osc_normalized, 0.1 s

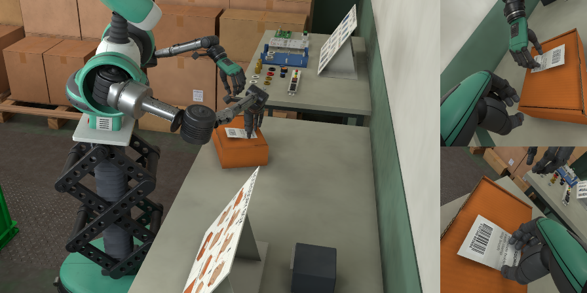R 491 36 100, -1 0 -100, 3 100 0, 37, tips 14 19 125, 22 73 126, 4 70 125, -12 70 121, -27 73 109. L 437 224 179, 17 -9 -98, -64 74 -18, 19, tips 15 -30 124, 21 -64 125, 4 -64 125, -12 -64 122, -27 -66 110. Base. Camera 319 -1659 993, 3 87 -49, 100 -3 2

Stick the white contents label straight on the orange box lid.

[0.000, 0.000, 0.000, 0.000, 0.000, 0.000, 0.31, 0.000, 0.000, 0.000, -0.007, -0.010, -0.001, 0.000, 0.000, 0.000, 0.000, 0.000, 0.000, 0.000, 0.000, 0.000, 0.009, -0.073, -0.035, 0.049, 0.053, -0.135, 0.61, 0.000, 0.000, 0.000, 0.000, 0.000, 0.000, 0.000, 0.000, 0.000, 0.000, 0.000, 0.000, 0.000, 0.000, 0.000, 0.000, 0.000, 0.000]
